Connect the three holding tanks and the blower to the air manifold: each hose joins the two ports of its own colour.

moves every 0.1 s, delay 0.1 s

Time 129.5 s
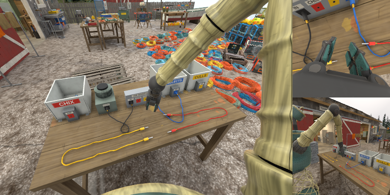C541 R508639389491595529595517474041e568486332 E489540

R489500467495531509500e468485484
R490502466492531507500
R490503465488531505500
R489504462486530502500e514507508
R488506457484526499500
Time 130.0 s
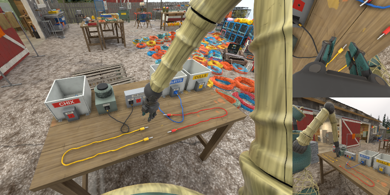C540 R502640370492597521561522424041e554479325 E489540

R486507453484522496500
R486509458488513496500
R488510466493505498500e485505506
R493509478e488504504
R498508488e490503503
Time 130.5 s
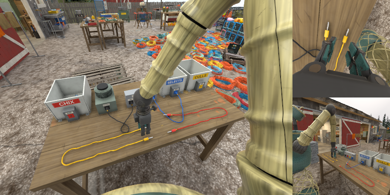C541 R496645347500600501533501406041e549482328 E489540

R499505495
R499502499
hold
R500500500
hold
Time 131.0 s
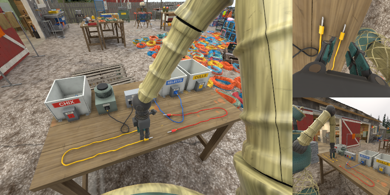C541 R495647345500600500533500406041e548482329 E489540

hold
hold
hold
R500501500
hold
hold
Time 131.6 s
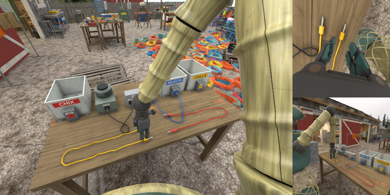C541 R495647345500600500533500406041e547482329 E489540

hold
R500510501500500500494
R499522501e470509506
R498532501e453513506
R498535501e448516506
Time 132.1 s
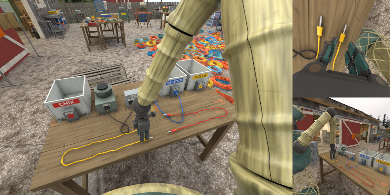C541 R495655346500600500533500406035e536486331 E489540

R500528500e457515504
R501518500e471510501
R501508500
R500503500
hold
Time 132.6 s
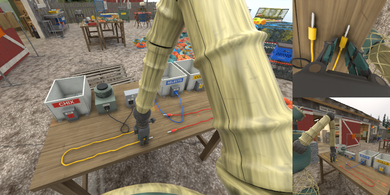C541 R495664346500600500533500406035e523491333 E489540

hold
R500499499500500500466
hold
R499500500
hold
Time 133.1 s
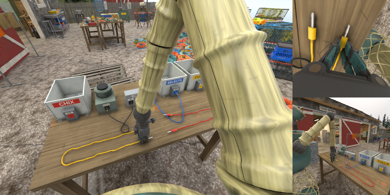C541 R495664346500600500533500406015e523491333 E489540

hold
R500500500
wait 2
R500491500
R500480501
R501463502e541478488
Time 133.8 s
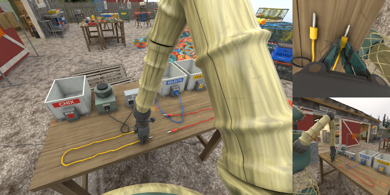C541 R495660346500600500533500406014e527488331 E489540

R503451504e557474484
R506444509e566475482
R508444513e566479480
R511445518502500501500e561481475
R514447522505500502500e553482470
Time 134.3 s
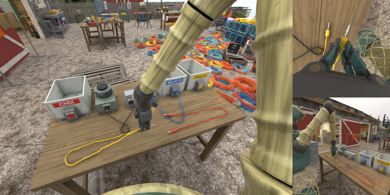C541 R498632352499600502533502406014e559475319 E489540

R517449527509500503500e544481465
R520453531513500504500e535480460
R524457535516500505500
R527461537518500504500
R530466539518501503500
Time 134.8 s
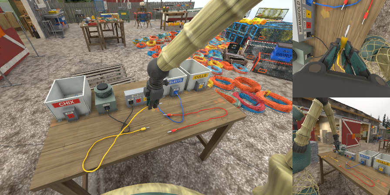C541 R510607369491596525532527409014e577465299 E489540

R533470541518501501500e495484466
R536474542516499498500
R538478542512497496500
R540483542508494493500e518504500
R542487542505490490500e534513510
